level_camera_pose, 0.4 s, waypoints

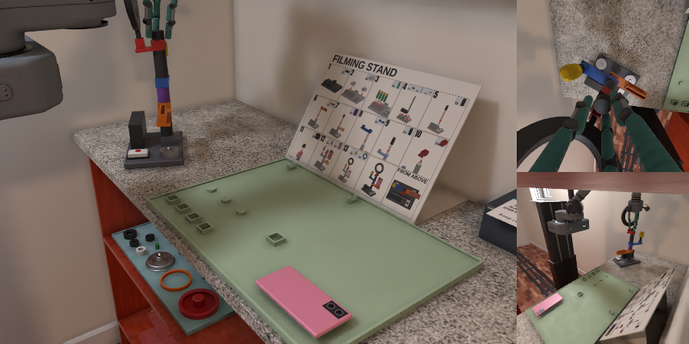R -251 180 1208, -16 98 12, 97 18 -16, 38. Camera 1386, 0 43 90, 100 1 0
R437545552484598512597518484038

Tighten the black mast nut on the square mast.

R437545552481598508598518505038
